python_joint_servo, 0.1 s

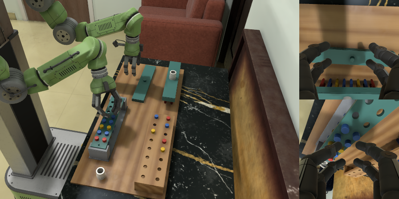R joints -34 -15 24 103 103 136 114, 409 -100 838, 27 -32 -91, 76 64 0, 23, tips 18 -20 147, 18 20 147, -18 16 146, -18 -15 145. L joints 4 -10 25 97 120 148 26, 426 223 823, 0 0 -100, 0 100 0, 71, tips 18 43 146, 18 -43 146, -18 -43 146, -18 43 146. Torso joints 724. Base. Camera 668 -792 1597, -11 72 -69, 98 18 4
right.servo_j([-0.600, -0.263, 0.415, 1.795, 1.793, 2.378, 1.996])
right.gripper.move(0.023)
right.move_thumb(0.018, -0.020, 0.147)
right.move_index(0.018, 0.020, 0.147)
right.move_middle(-0.018, 0.016, 0.146)
right.move_ring(-0.018, -0.015, 0.145)
left.servo_j([0.071, -0.168, 0.430, 1.701, 2.095, 2.575, 0.455])
left.gripper.move(0.071)
left.move_thumb(0.018, 0.043, 0.146)
left.move_index(0.018, -0.043, 0.146)
left.move_middle(-0.018, -0.043, 0.146)
left.move_ring(-0.018, 0.043, 0.146)
torso.move(0.724)
base.move(0.000, 0.000, 0.000)

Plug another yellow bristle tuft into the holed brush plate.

right.servo_j([-0.484, -0.166, 0.391, 1.722, 1.861, 2.298, 1.950])
right.gripper.move(0.024)
right.move_index(0.018, 0.020, 0.146)
right.move_middle(-0.018, 0.018, 0.146)
right.move_ring(-0.018, -0.018, 0.146)
left.servo_j([0.071, -0.166, 0.429, 1.699, 2.095, 2.574, 0.455])
left.move_thumb(0.018, 0.044, 0.146)
left.move_middle(-0.018, -0.044, 0.146)
left.move_ring(-0.018, 0.044, 0.146)
